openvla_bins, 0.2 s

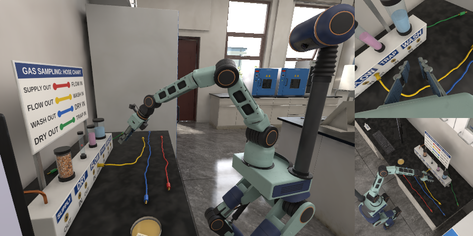R -289 113 904, -61 68 40, 33 -23 91, 32. Base. Camera 456, 2 -97 -25

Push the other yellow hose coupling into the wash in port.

135 121 165 127 156 136 58 128 128 128
